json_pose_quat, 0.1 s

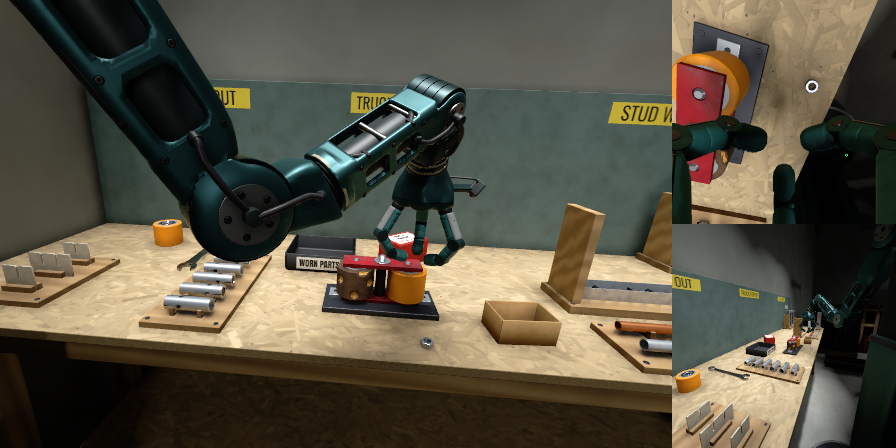R 512 189 135, 0 0 -100, -52 -85 0, 31, tips 0 -24 136, 20 12 136, -21 12 136. Base. Camera 262 -258 335, 24 93 -28, 97 -23 4
{"arm": {"position": [0.512, 0.189, 0.135], "rotation": [0.001, -0.963, 0.270, -0.001], "gripper": 0.031, "thumb": [0.000, -0.024, 0.136], "index": [0.020, 0.012, 0.136], "middle": [-0.021, 0.012, 0.136]}, "base": [0.000, 0.000, 0.000]}

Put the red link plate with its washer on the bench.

{"arm": {"position": [0.499, 0.232, 0.136], "rotation": [0.001, -0.979, 0.202, -0.001], "thumb": [0.000, -0.023, 0.136], "index": [0.020, 0.011, 0.136]}}
